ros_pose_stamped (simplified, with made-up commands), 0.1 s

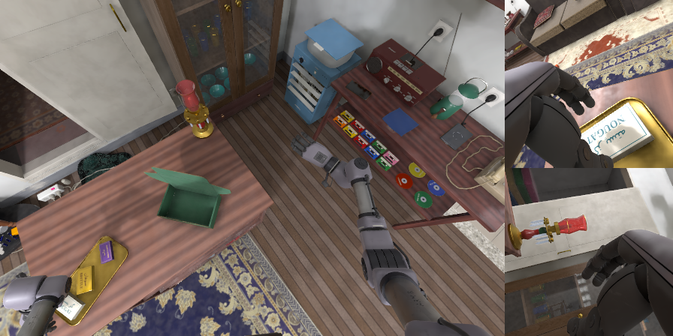R 593 -238 184, 83 23 -50, 12 81 57, 50, tips 15 14 124, 23 79 125, 5 79 125, -14 79 122, -35 80 109. L 81 718 73, 0 0 -100, 83 -56 0, 62, tips 15 -8 125, 24 -85 126, 5 -85 125, -14 -86 122, -36 -85 109. Base. Camera 216 -5 942, 36 -3 -93, -9 -100 0
right_pose: {position: {x: 0.5926, y: -0.2377, z: 0.1843}, orientation: {x: 0.193, y: 0.845, z: 0.237, w: 0.440}}
right_gripper: {position: 0.0497}
right_thumb: {thumb_x: 0.0152, thumb_y: 0.0144, thumb_z: 0.1241}
right_index: {index_x: 0.0234, index_y: 0.0790, index_z: 0.1253}
right_middle: {middle_x: 0.0050, middle_y: 0.0793, middle_z: 0.1251}
right_ring: {ring_x: -0.0137, ring_y: 0.0794, ring_z: 0.1218}
right_little: {little_x: -0.0350, little_y: 0.0802, little_z: 0.1092}
left_pose: {position: {x: 0.0815, y: 0.7184, z: 0.0734}, orientation: {x: 0.883, y: 0.469, z: 0.001, w: 0.002}}
left_gripper: {position: 0.0622}
left_thumb: {thumb_x: 0.0151, thumb_y: -0.0081, thumb_z: 0.1245}
left_index: {index_x: 0.0240, index_y: -0.0853, index_z: 0.1257}
left_middle: {middle_x: 0.0050, middle_y: -0.0853, middle_z: 0.1253}
left_ring: {ring_x: -0.0142, ring_y: -0.0856, ring_z: 0.1217}
left_little: {little_x: -0.0361, little_y: -0.0854, little_z: 0.1090}
base: {forward: 0.0000, left: 0.0000, turn_left: 0.000}

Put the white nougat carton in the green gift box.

right_pose: {position: {x: 0.5926, y: -0.2377, z: 0.1724}, orientation: {x: 0.193, y: 0.845, z: 0.236, w: 0.440}}
right_thumb: {thumb_x: 0.0153, thumb_y: 0.0143, thumb_z: 0.1240}
right_index: {index_x: 0.0233, index_y: 0.0791, index_z: 0.1252}
right_middle: {middle_x: 0.0050, middle_y: 0.0796, middle_z: 0.1254}
right_ring: {ring_x: -0.0140, ring_y: 0.0792, ring_z: 0.1218}
right_little: {little_x: -0.0351, little_y: 0.0802, little_z: 0.1092}
left_pose: {position: {x: 0.0814, y: 0.7187, z: 0.0622}, orientation: {x: 0.883, y: 0.469, z: 0.001, w: 0.001}}
left_thumb: {thumb_x: 0.0152, thumb_y: -0.0080, thumb_z: 0.1245}
left_index: {index_x: 0.0241, index_y: -0.0851, index_z: 0.1257}
left_middle: {middle_x: 0.0050, middle_y: -0.0851, middle_z: 0.1253}
left_ring: {ring_x: -0.0143, ring_y: -0.0858, ring_z: 0.1217}
left_little: {little_x: -0.0364, little_y: -0.0853, little_z: 0.1090}
base: {forward: 0.0002, left: 0.0000, turn_left: 0.000}
